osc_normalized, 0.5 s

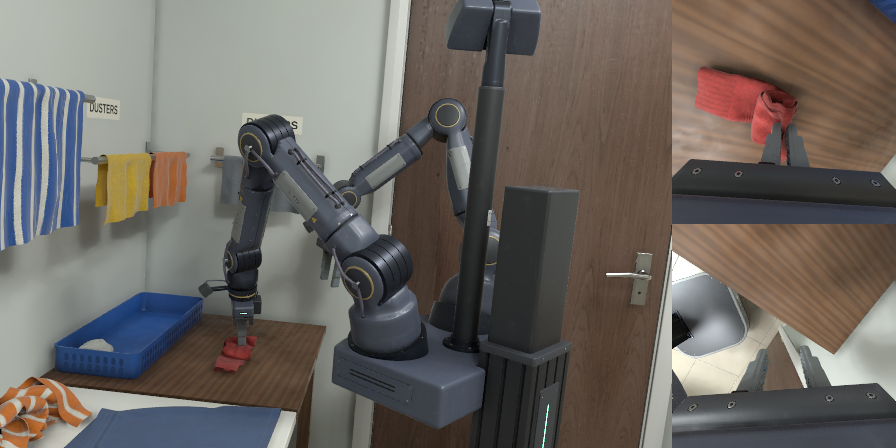R 400 -33 193, 17 -3 -99, 96 -21 17, 40. L 475 185 51, 18 -19 -96, 80 -54 26, 6. Base. Camera -678 1130 552, 67 -73 -13, -73 -68 8

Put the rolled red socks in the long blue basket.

[0.000, 0.002, 0.000, 0.000, 0.000, 0.000, 0.27, -0.066, 0.101, 0.048, -0.326, -0.280, -0.211, 1.00, 0.000, 0.000, 0.000]
